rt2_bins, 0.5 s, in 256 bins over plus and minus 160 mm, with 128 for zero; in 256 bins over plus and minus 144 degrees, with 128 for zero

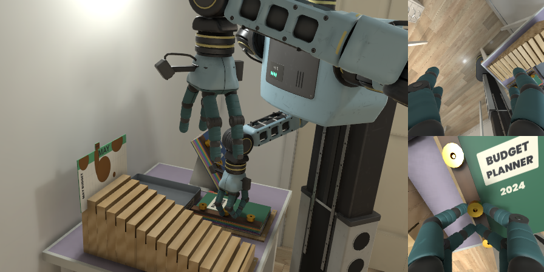R 158 -138 60, 0 0 -100, -90 -44 0, 19, tips 19 -19 131, 19 16 131, -19 6 127, -19 -8 127. L 416 219 443, 0 0 -100, 0 -100 0, 112, tips 19 66 131, 19 -66 131, -19 -66 131, -19 66 131. Base. Camera 681 778 663, -39 -86 -33, -92 40 6

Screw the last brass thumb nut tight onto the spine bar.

0 125 126 128 128 128 141 200 128 117 130 128 141 132 128 131 129 128 124 129 128 128 128 128 128 128 0 128 128 128 128 128 128 128 128 128 128 128 128 128 128 128
